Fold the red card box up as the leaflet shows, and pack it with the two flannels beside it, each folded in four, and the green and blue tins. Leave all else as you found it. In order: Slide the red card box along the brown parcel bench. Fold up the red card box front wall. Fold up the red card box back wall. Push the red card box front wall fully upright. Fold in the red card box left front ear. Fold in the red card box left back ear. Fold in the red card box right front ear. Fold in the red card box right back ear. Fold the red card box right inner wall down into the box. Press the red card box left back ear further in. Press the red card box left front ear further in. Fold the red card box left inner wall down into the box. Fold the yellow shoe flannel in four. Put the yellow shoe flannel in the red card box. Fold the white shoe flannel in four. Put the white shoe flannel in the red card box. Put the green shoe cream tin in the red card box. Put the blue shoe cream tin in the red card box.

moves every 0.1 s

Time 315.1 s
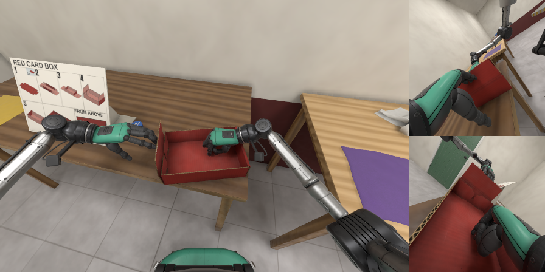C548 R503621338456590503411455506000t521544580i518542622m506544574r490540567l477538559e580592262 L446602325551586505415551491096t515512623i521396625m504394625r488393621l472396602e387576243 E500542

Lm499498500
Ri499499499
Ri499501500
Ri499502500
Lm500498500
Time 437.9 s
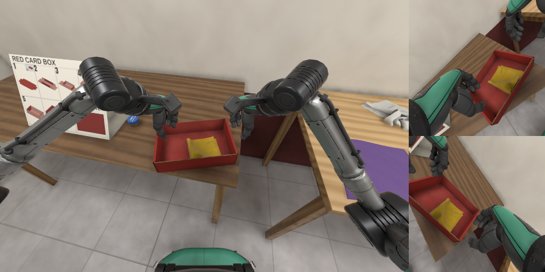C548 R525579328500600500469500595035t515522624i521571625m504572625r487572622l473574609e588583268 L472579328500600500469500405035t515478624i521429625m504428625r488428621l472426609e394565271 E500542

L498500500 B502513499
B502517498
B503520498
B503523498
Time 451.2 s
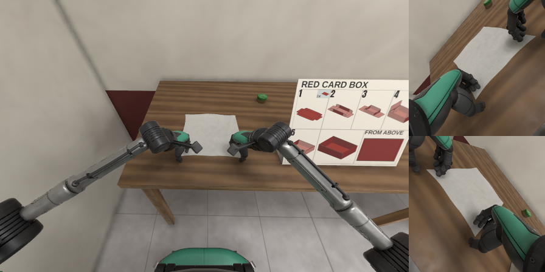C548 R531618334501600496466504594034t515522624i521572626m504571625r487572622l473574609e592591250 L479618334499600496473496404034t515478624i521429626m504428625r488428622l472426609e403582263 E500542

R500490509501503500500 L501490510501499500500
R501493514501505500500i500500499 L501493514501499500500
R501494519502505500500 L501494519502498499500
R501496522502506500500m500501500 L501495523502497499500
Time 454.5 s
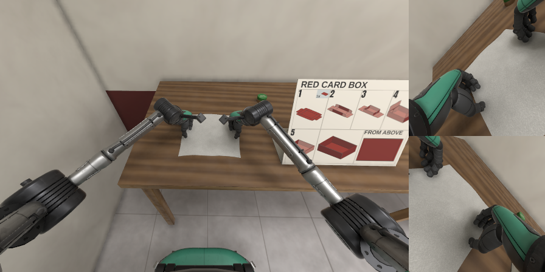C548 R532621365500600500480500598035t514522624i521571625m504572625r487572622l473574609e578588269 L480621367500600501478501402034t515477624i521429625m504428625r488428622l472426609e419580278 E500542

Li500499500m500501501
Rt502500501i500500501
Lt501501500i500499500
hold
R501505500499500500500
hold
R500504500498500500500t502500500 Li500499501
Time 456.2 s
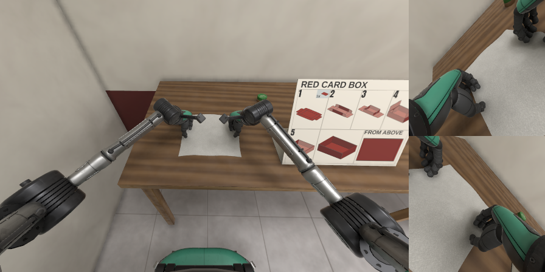C548 R531621365500600499480501598022t516532622i521568624m504570624r487567621l473569609e578588269 L480621367500600501478501403035t515478624i521429625m505429625r488428622l472426609e419580278 E500542

R501505500500500500500t500503500i500497500m500498500r500498500l500498500 Lm499499501
Rt499489502i500505501m500503501r500505500l500505500 Lt499499500
R500500501500500500500t499488502i500507502 L500500501500500500500
Ri500508502m500504502
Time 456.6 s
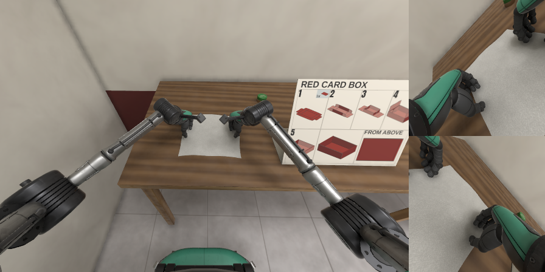C548 R531621365500600500480500598031t515525624i521570625m504571625r487571622l473573609e578588269 L480621367500600501478501403035t515477624i521428626m504428626r488428622l472426609e419580278 E500542

R500501501t499493501m500502501
Rt500498501i500504501 Li500501500
Lt501501500
Rt500501500m500499500 L500501500
Lm500499500
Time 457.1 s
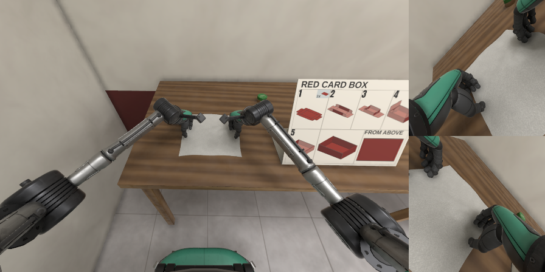C548 R531621365500600500480500598035t515522625i521573626m504571626r487572622l473574609e578588269 L480621367500600501478501403035t515478624i521428626m504429625r488428622l472426609e419580278 E500542

R500503500 L500502500
Ri501501500 L500503500
R500504500 L500504500
hold
R500505500i500501500 Lt500499500
L500505500
hold
Ri500500499m500500499
hold
Lt500499501i500501500
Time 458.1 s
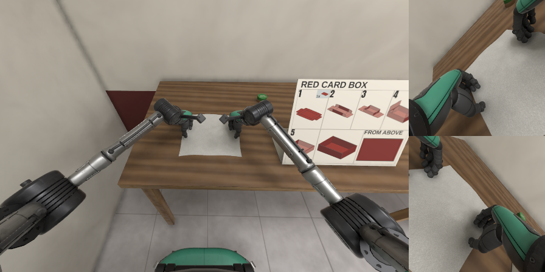C548 R531621366500600500480500598035t515522624i521572625m504571625r487572622l473574609e578588269 L480621367501600501478502403035t515478624i521428626m504428625r488428622l472426609e419580278 E500542

Rt501500500i500499500
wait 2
Li500499500
hold
Lm501500500
R500505500499500500500 L500505501499500500500
Lt500500499
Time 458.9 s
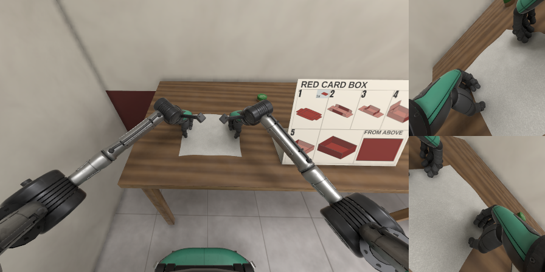C548 R531621366500600499480501598034t515523624i521571625m504571625r487572622l473574609e578588270 L480621367500600500478500403034t515477625i521429625m505428625r488428622l472426609e419580279 E500542

hold
R500506500i500500501 L500505500
Lm499499500
hold
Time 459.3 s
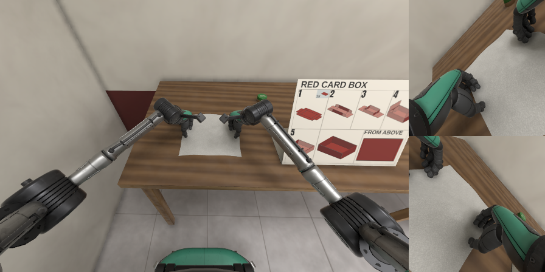C548 R531621366500600499480501598034t515522624i521570625m504571625r487572622l473574609e578588270 L480621367501600501478501403034t515478624i521429625m504429625r488428622l472426609e419580279 E500542

L500506500
hold
Lm500499501
Rt501501501
Ri500502501 Lt501500501
Ri500500501l500499500 Lt501501501l500501500
R500506500t501506500i500494500m500496501r500495500l500495500 Lt500496500i500504500m500504500r500505500l500506500
Rt500507499i500492499 Lt500495500m500505500
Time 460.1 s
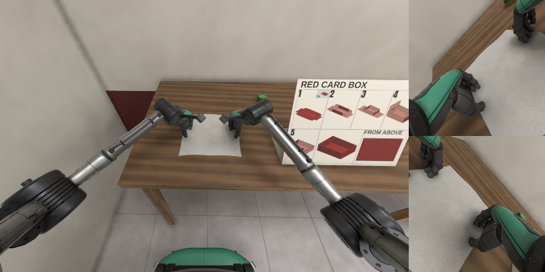C548 R531621366500600499480500598033t515523625i521570626m504571625r487572622l473573609e578588270 L480621367501600501478501403034t515477624i521429625m504429625r488428622l472426609e419580279 E500542

Rt500508499i500492499m500495500r500495500l500495500 Li500505500r500505500l501505500
Ri500493500m500494500r500495500l500495500 L499505500t500495500i500505500m500505500r500505500l501505500
Ri500495500m500495500r500495500l500495500 Lt500495500i500505500m500505500r500505500l500505500
Rt500504500i500494500m500495500r500495500l500495500 Lt500495500i500505500m500505500r500505500l500505500
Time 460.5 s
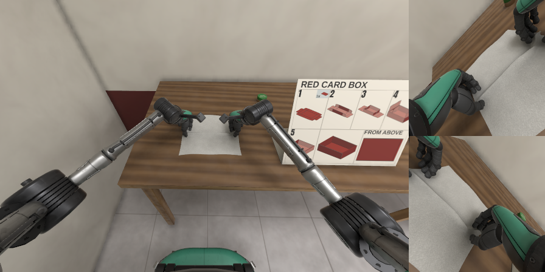C548 R531621366500600499480500598018t515530624i521562626m504564626r487565622l472566609e578588270 L480621367501600500478500403024t515474625i521435625m504435625r488436622l473434609e419580279 E500542

Rt500503500i500494500m500494500r500495500l500495500 L500506500t500494500i500505500m500505500r500505500l500504500
R501506499t500504500i500494500m500495500r500495500l500495500 Lt500494500i500505500m500505500r500505500l500505500
Rt500504500i500493500m500494500r500495500l500495500 Lt501493500i500506500m500505500r500505500l500505500
Rt500504500i500493499m500494500r500495500l500495500 L499505500t501492499i500506500m500505500r500505500l500505500
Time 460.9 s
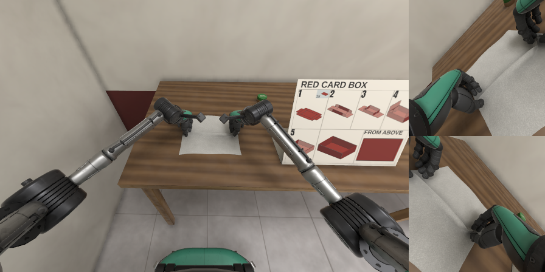C548 R531621366499600500480500598006t515535624i521555626m504557626r487557622l472559609e578588270 L480621367501600500478500403014t514470625i521441626m504442625r487443622l472441609e420580279 E500542

Rt500504500i500492498m500494500r500495500l500495500 Lt501491499i500506500m500505500r500505500l500505500
R501507499t500504500i500494498m500494499r500495500l500495500 Lt501492499i500506499m500505500r500505500l500505500
Rt500505500m500494500r500495500l500495500 Lt500495500i500507499m500505500r500505500l500505500
Rt501509497i499495498m500497498r500494500l501495500 Lt500494500i500506499m500505500r500505500l500505500
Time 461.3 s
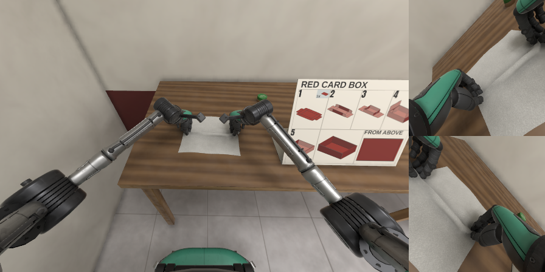C548 R531621366499600499480500598000t515537625i522551626m504551626r487551622l472553609e578588269 L480621367501600501478501403001t515463625i521447626m504448626r487449622l472447609e419580278 E500542

R501506500t503524490i498486494m501493496 L500506500t500499499i500507498m500506499r500504500
R501506500t505537481i497478490m501490494 Lt500488496i499508497m500504498
Rt506539478i497476488m501489494l500499500 Lt502473489i498516494m501507496l501501500
Rt506537479 Lt504460480i497522490m501510495
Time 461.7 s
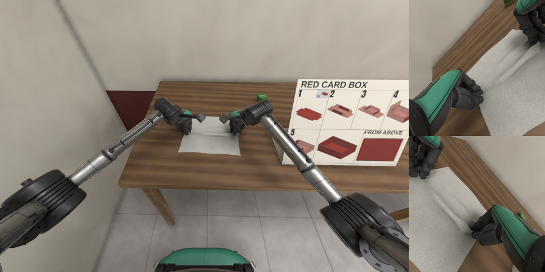C548 R531621366500600499480501598000t513540624i522550626m503549625r487547622l473549609e578588270 L480621367501600500478501403000t516462625i524448626m504451625r487453622l472451609e419580279 E500542

R501506500 Lt505459477i495524488m501510494
Li494523489
Lt506461478i496525487m503509495
hold
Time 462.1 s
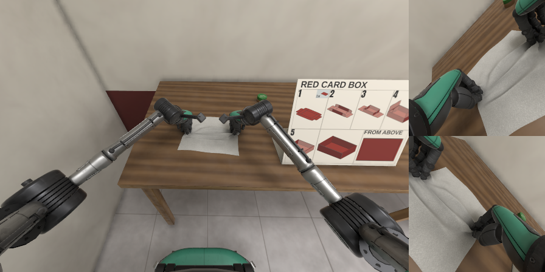C548 R531621366500600499480500598000t513542623i521550626m503549625r487547622l472549609e578588270 L480621367501600501478501403000t514458624i522447626m502453624r487453622l473451609e419580279 E500542

hold
Rt507535480
Li496527487
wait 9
R501503500 L498502500
R501498500 L499498500
